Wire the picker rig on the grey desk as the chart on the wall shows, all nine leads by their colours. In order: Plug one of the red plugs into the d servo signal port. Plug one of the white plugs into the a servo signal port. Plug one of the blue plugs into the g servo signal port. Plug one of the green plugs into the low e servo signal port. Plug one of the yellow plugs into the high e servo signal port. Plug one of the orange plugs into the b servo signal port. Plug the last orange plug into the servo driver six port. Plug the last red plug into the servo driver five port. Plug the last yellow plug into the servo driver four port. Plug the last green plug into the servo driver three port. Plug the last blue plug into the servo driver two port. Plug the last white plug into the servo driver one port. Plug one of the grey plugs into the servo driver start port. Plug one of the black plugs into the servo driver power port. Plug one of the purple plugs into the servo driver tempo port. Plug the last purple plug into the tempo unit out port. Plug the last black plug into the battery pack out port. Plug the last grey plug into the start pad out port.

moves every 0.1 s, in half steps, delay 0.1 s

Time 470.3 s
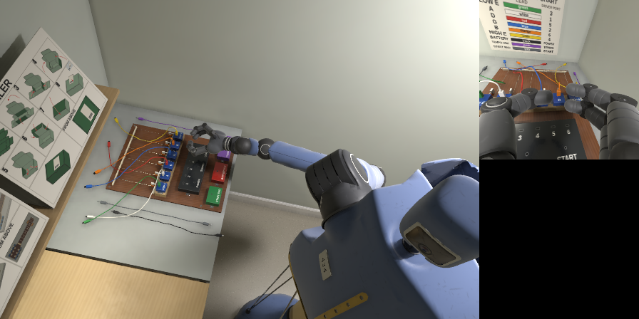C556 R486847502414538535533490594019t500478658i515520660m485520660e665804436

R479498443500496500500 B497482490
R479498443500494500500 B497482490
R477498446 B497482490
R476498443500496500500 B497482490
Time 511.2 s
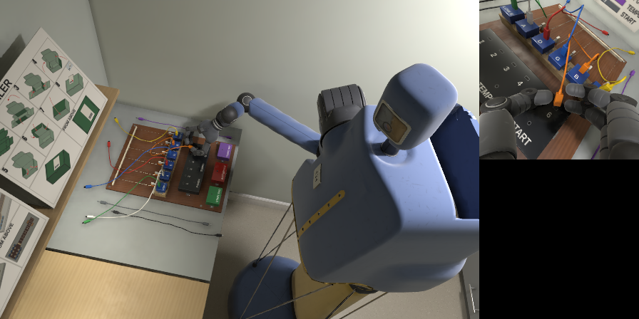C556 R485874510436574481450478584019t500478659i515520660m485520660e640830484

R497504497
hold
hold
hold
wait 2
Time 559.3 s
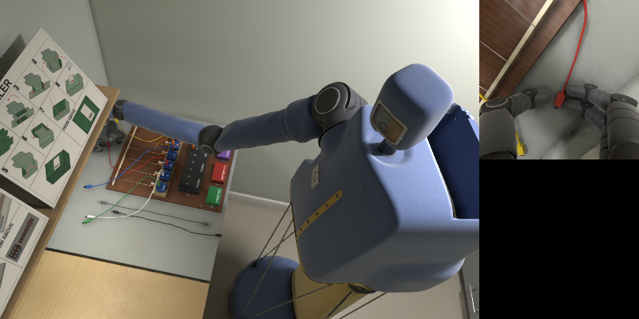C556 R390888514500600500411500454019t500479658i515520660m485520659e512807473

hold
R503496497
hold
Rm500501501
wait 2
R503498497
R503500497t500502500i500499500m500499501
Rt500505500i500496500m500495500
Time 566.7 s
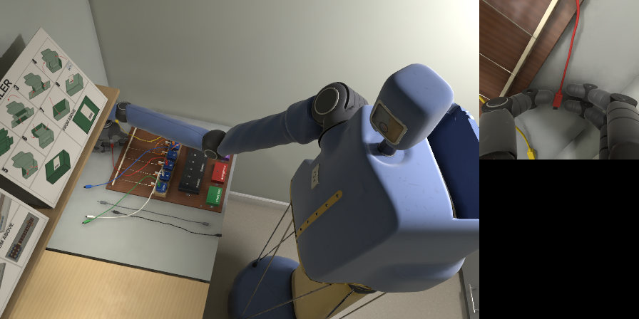C556 R394888513500600500407500463015t500481658i515518660m485518660e516811470

Rt500503500i500495500m500495500
Rt500503500m500495500
Rt500498500i500495500m500501500
Ri500495500m500501500
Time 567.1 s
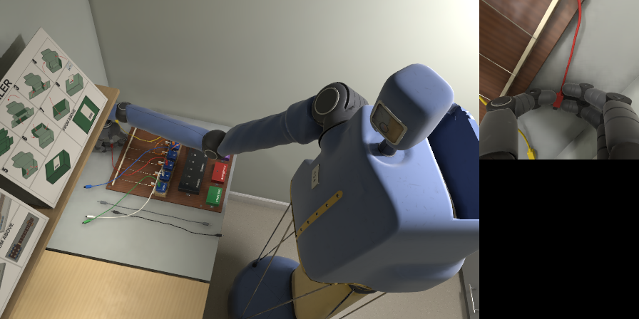C556 R394888513500600500407500463007t500484659i515514660m485513660e516811470

Ri500495500
Ri500495500
Ri500495500
Ri500498500
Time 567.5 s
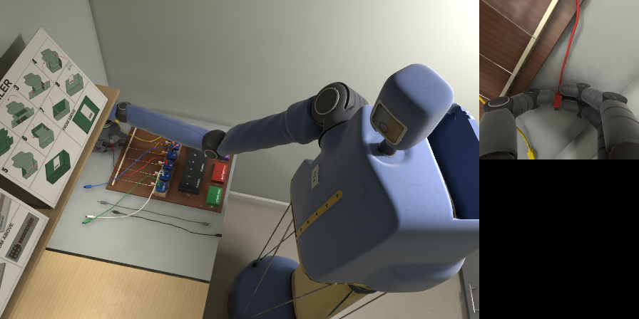C556 R394888513500600500407500463008t500481658i515509660m485514660e516811470

Rt500503499i500499499m500499499
Rt500505498i500498498m500497499
Rt500506498i500497498m500496499
Rm500496499
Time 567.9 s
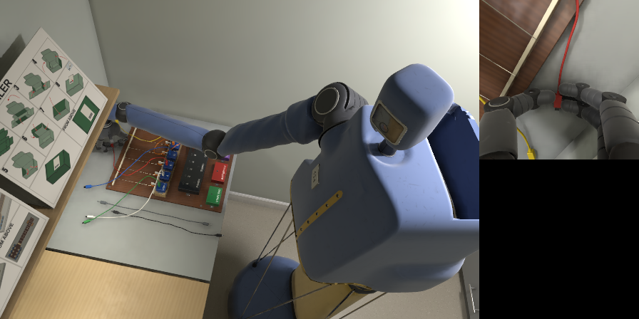C556 R394888513500600500407500463005t500483658i515508660m485514660e516811470

Rt500505498
hold
hold
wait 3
R503494500
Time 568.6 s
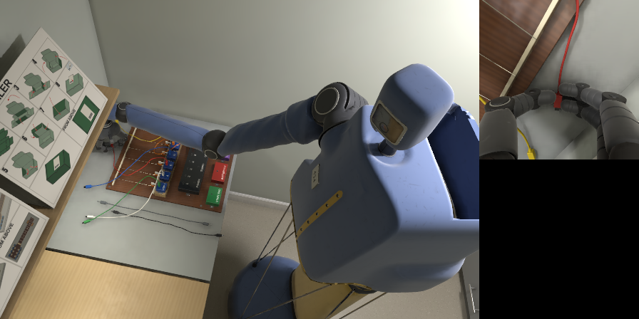C556 R394888513500600500407500463005t500483658i515508660m485513660e516811470

R503490500
R501482499
R503476497
R503474497
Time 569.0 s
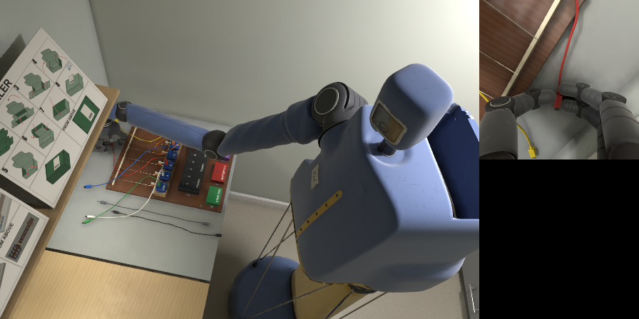C556 R394886513500600500407500463005t500484658i515509660m485514660e516811469

R503478497
R501484499
hold
hold
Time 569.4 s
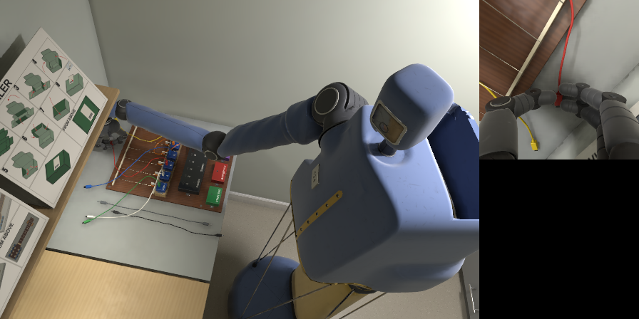C556 R394883513500600500407500463004t500484658i515509660m485513660e516811469

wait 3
R503496497
hold
hold
R501502499
R499508499
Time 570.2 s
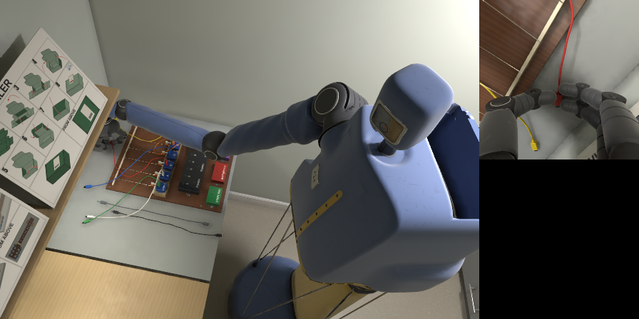C556 R394884513500600500407500463004t500484658i515509660m485513660e516811469

R499512499
R500514500
R501512499
R501506499
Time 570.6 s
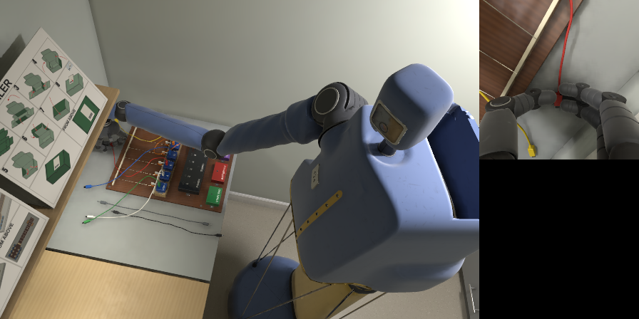C556 R393887513500600500407500463004t500484658i515509660m485513659e515810470

hold
R501504499t500505498i500496498m500497499
Rt500502499i500499499m500499500
Rt500498500i500506499m500504501
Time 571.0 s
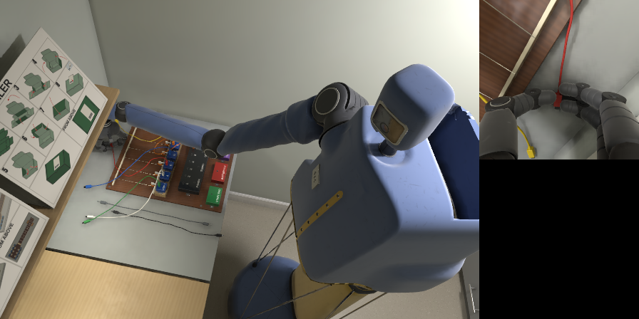C556 R393888513500600500407500463004t500484658i515509661m485513658e515810470

Rt500495501i500511500m500507502
Rt500494501i500511500m500508502
Rm500505501
Rt500498500m500503500
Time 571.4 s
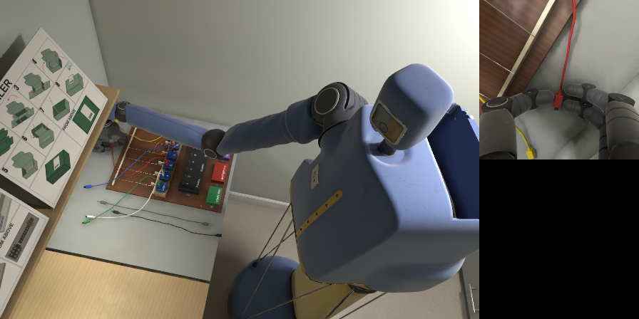C556 R393888513500600500407500463018t500478659i515520660m485519660e515810470

Ri500501500m500502500
R503496497
hold
Rm500499500
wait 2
R501494499496498499500
R501492499493496499500
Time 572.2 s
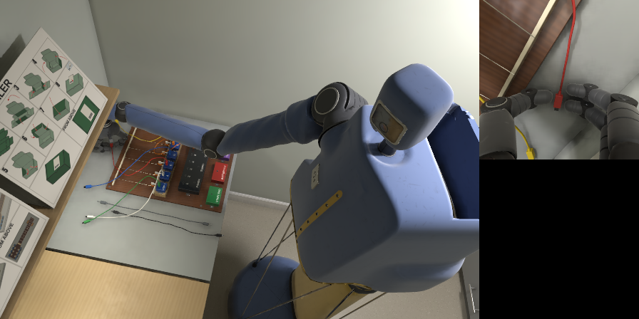C556 R393888513500600500407500463020t500478658i515521660m485520660e515810470

R503494500491494498500
R503498500494496497500
hold
hold
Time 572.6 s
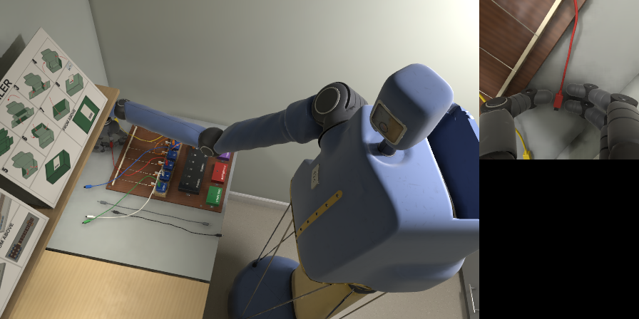C556 R393888513502600495408500460020t500478658i515521660m485520659e512808471

Rt500504500i500496500m500497501
Rt500505500i500495500m500496501
R503498500i500495500m500496500
Rt500504500i500495500m500495500
Rt500503500i500495500m500495500
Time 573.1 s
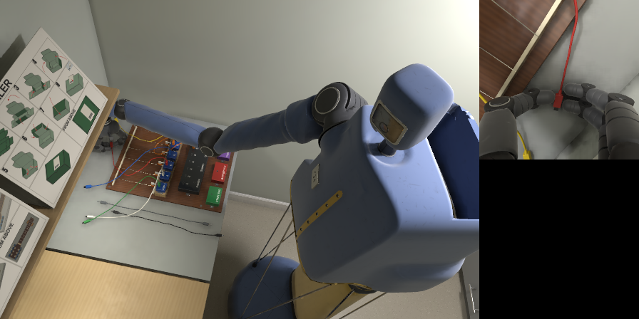C556 R393888513502600495408500460011t500482658i515516660m485516660e513808471

Rt500503500i500495500
Rt500498500i500495500m500501501
Ri500494499
Rt500501499i500499499m500499500
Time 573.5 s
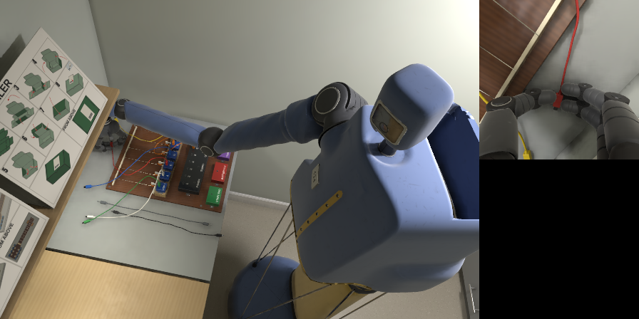C556 R393888513502600495408500460007t500483659i515511661m485513660e512808471

Rt500504499i500499499
Rt500506498i500498498m500497499
Rt500506497m500496498
Ri500496498
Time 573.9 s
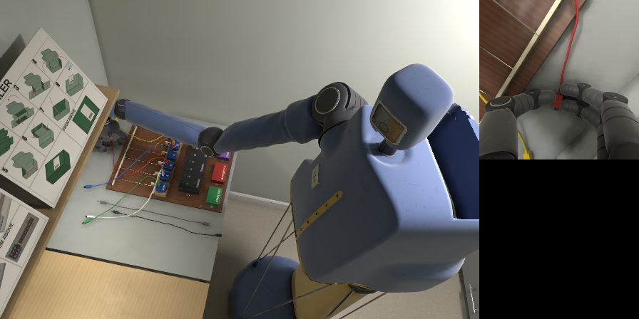C556 R393888513502600495408500460005t500484658i515511660m485513660e512808471

hold
hold
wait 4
R503494497
R503488497
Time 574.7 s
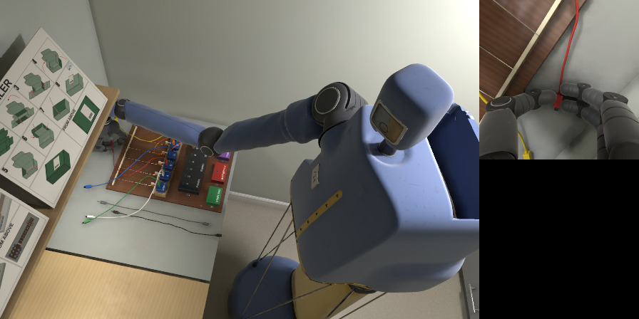C556 R393888513502600495408500460005t500484658i515510660m485513659e513808471

R501482499
R501478499
R501474499
R503476497
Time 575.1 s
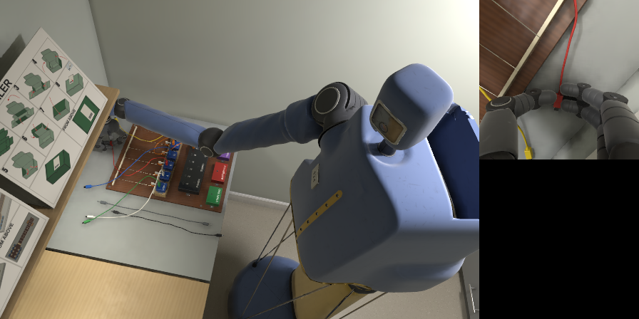C556 R393885513502600495408500460005t500484658i515510660m485513659e513808470

R503482497
hold
hold
R503496500
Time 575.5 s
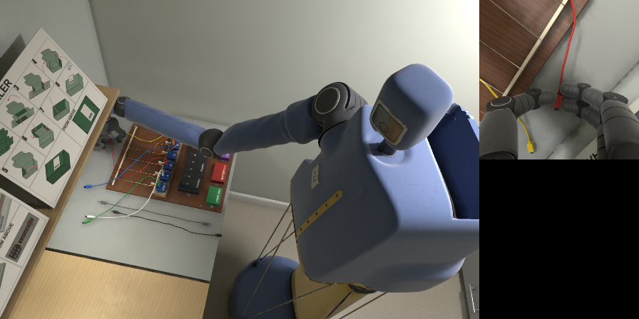C556 R393883513502600495408500460005t500484658i515510660m485513659e513808469

hold
hold
hold
R500504503501504501500
R499510507506506503500
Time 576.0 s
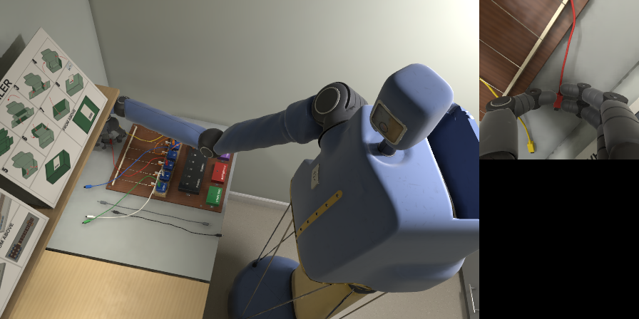C556 R393883514502600495408500461005t500484658i515510660m485513659e513808470

R500512508507508504500
R500510508507508504500
R500508503506506503500
R500504500504504501500
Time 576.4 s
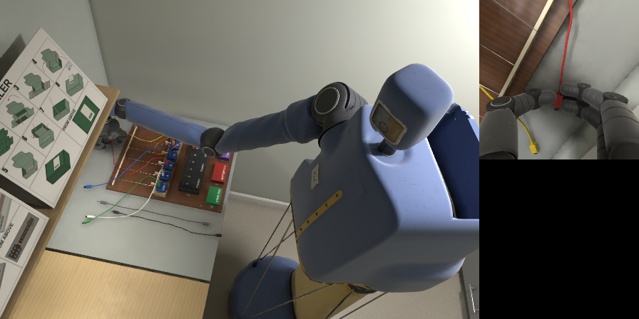C556 R392887516500600500406500466005t500484658i515510660m485513659e514809472

R501502499
R501502499
R501502499
Rm500496499
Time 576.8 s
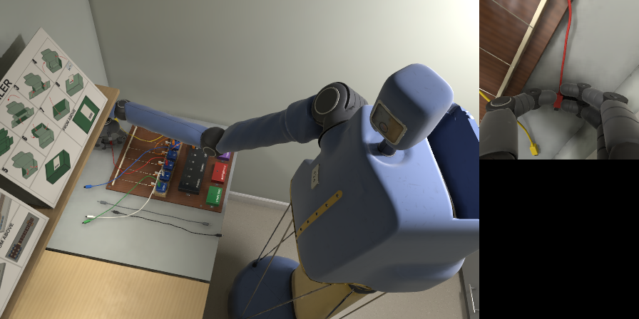C556 R392888516500600500406500466005t500484658i515510660m485513659e515809472

Rt500502498i500500498m500498499
Rt500498500i500505500m500503500
Rt500494500i500509500m500506500
R503496497t500494501i500509500m500506500
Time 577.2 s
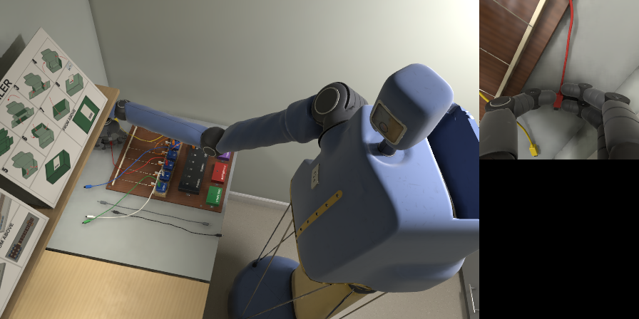C556 R392888516500600500406500466011t500482658i515515660m485516660e515809472

Ri500506500
Ri500502500
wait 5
R503494500
R501494501
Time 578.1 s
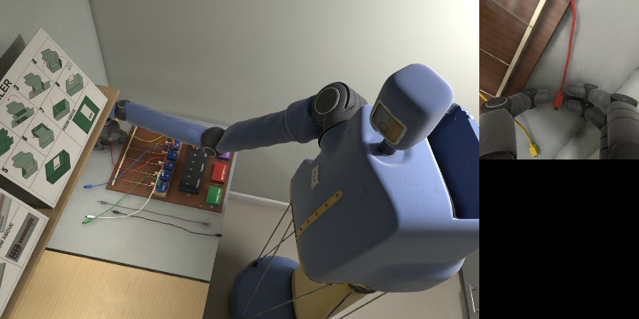C556 R392888516500600500406500466020t500478659i515520660m485520660e515809472

hold
hold
R501498499
R501500499
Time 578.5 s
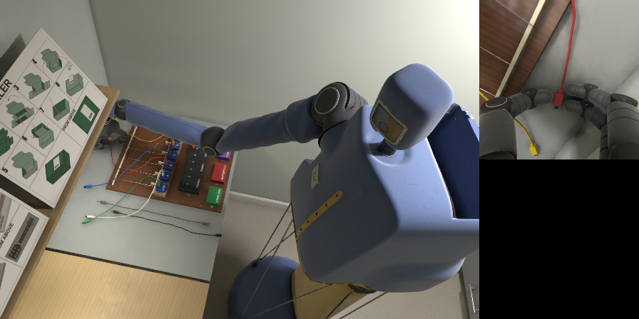C556 R392888516500600500406500466020t500478659i515520660m485520660e514809472

R503500497
R503500497t500501500
hold
hold
R501498499497500497500
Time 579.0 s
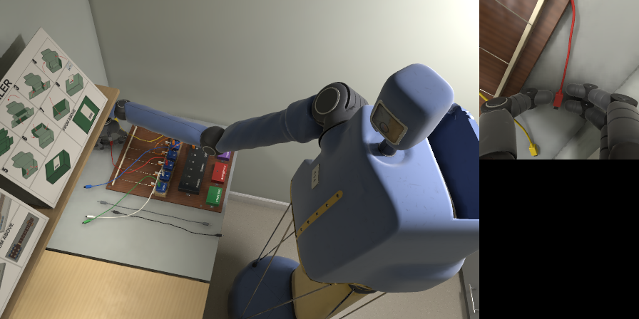C556 R392888516500600500406500466019t500479658i515520660m485520660e514808473

R501498499495500493500t500504501i500496501m500496501
R501498499495500493500t500505500
R504498498i500495500m500496501
Rt500504500i500495500m500496501
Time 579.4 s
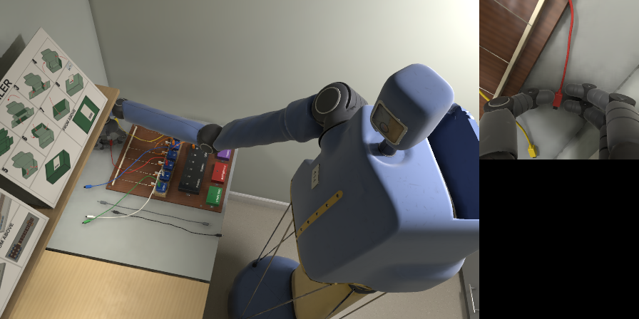C556 R392888516503600498406502466012t500482659i515517660m485517660e511805473

Rt500503500i500495500m500495501
Rt500499500i500495500
Rt500500499i500499499m500499500
Rt500503498i500497498m500498499
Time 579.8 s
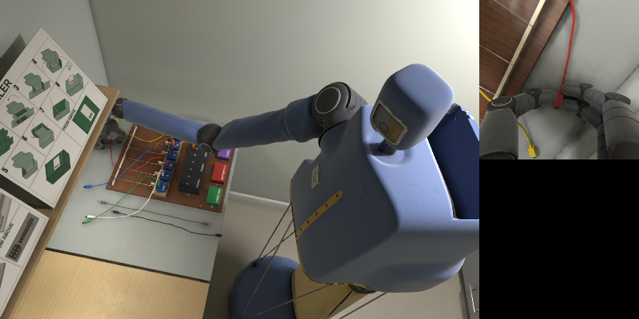C556 R392888516503600498406502466007t500483659i515512661m485513660e511805473

Rt500506497i500497497m500497498
Ri500496498
hold
Rt500505498
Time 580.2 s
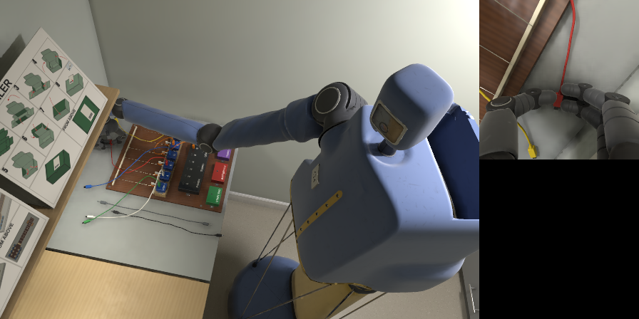C556 R392888516503600498406502466006t500485658i515512660m485513659e511805473

hold
hold
R504498498
R504494498
R504490498
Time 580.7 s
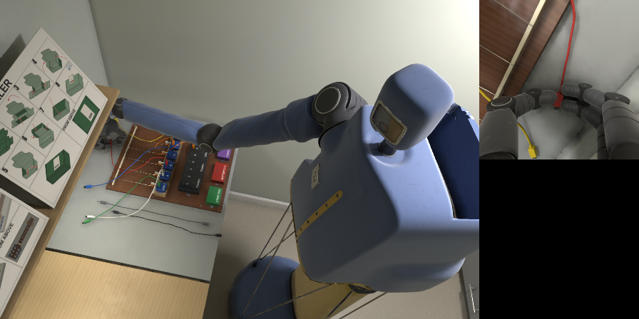C556 R392888516503600498406502466005t500485658i515512660m485514660e511805473

R503484497
R503478497
R503474497
R503474497
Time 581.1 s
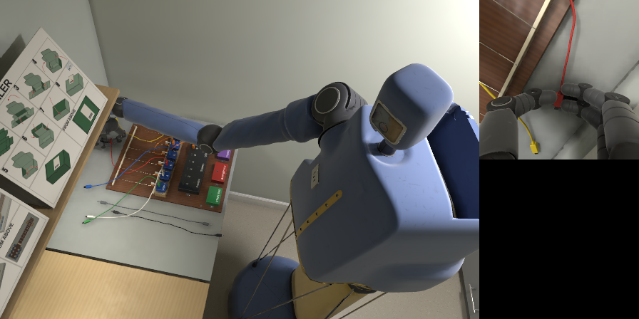C556 R392885516503600498406502466005t500485658i515512660m485514660e512806472

R501482499
hold
hold
hold
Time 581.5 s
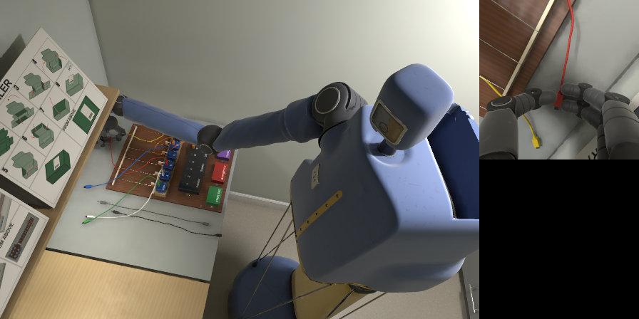C556 R392883516504600498406503466005t500485658i515512660m485514660e511806472

R510482495506504511500
R517468494512510522500
R528458490517514532500
R532448492519518539500
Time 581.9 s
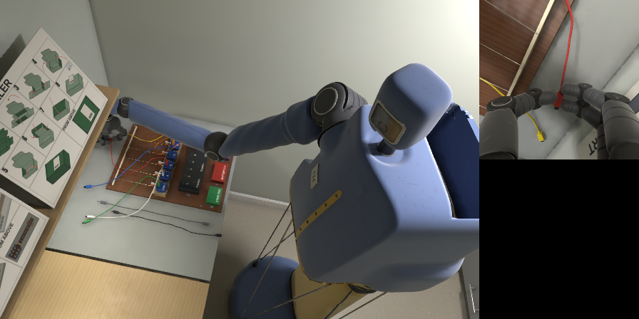C556 R394878516490599505404492472005t500485658i515512660m485514660e524817468

R538444491520522543500
R541440491519524545500
R546440491516524547500
R551438489513524550500
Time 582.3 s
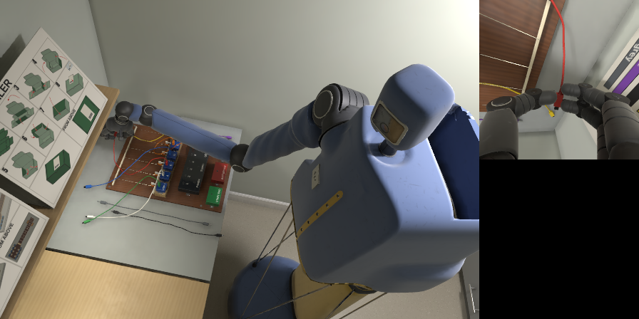C556 R402865515462590522408464485005t500485658i515512660m485514660e552832470

R558436488511526551500
R563432488506528552500
R572432487501528552500
R580434487495526553500e631506532
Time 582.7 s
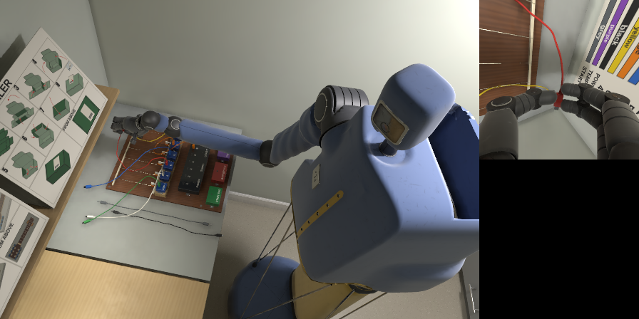C556 R414851513438570536425434500005t500485658i515512660m485514660e582835483

R587438485489526553500e628514491
R596442485484526550500e627520457
R607448484475524548500e632520434
R615454484471520546500e640514422
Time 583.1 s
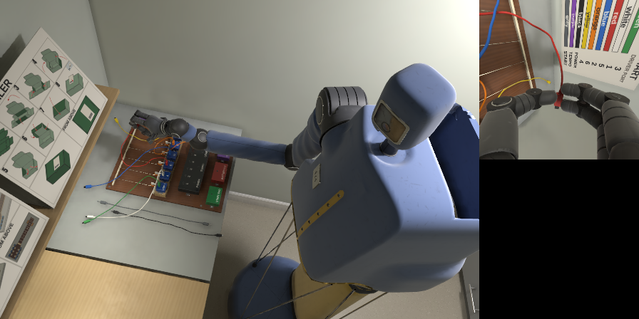C556 R433839510424550540455414522005t500485658i515512660m485514660e609839476

R623466485465518544500e649502428
R625478485459514541500
R627492484455512537500
R627504481453510536500
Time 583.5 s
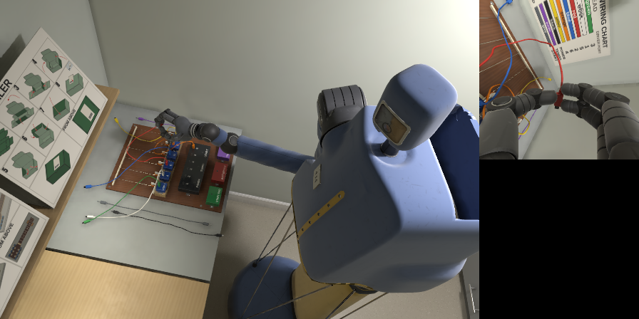C556 R459834507415538536484416551005t500485658i515512660m485514660e640837462

R625518479453510533500
R624530478453510530500
R617546480450512527500e627446448
R605564480449514526500e605448445
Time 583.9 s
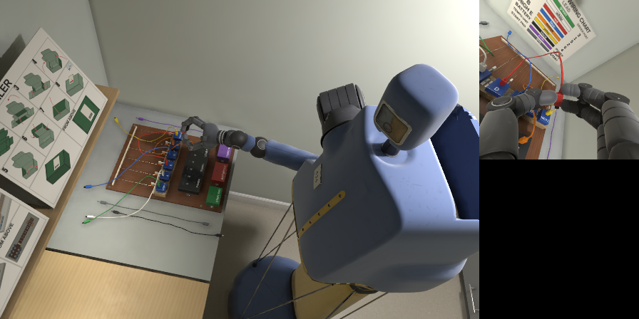C556 R481838503411532532503434575005t500485658i515512660m485514660e663830453

R580586484447512522500e572462449
R551602489448510518500e535480462
R511602497458504521500e499502486
R482590502471498525500e473518505
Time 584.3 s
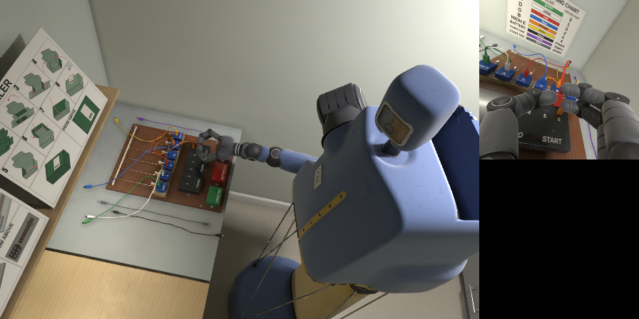C556 R496859501408528527519472594005t500485658i515512660m485514660e678823441

R469564504487494526500e464522513
R469536504498494523500
R480516501504496517500
R490506499505496510500
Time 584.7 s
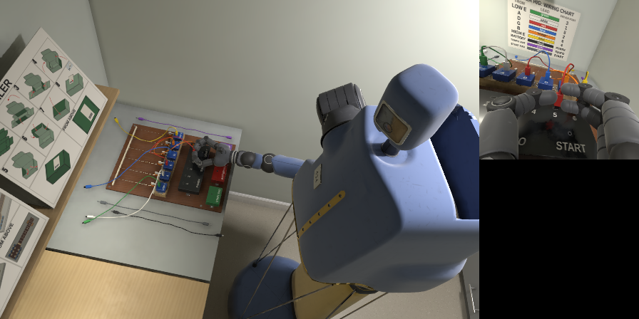C556 R490869502404514522519480596005t500485658i515512660m485514660e673826442

R496500499502498504500
hold
hold
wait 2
R499500499
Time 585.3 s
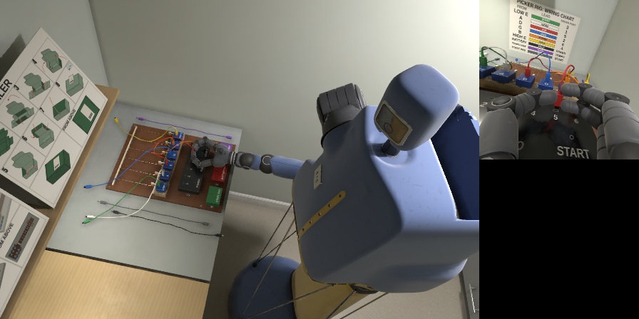C556 R489869502403511521519480596005t500485658i515512660m485514660e671827443

hold
R499500499
hold
hold
hold
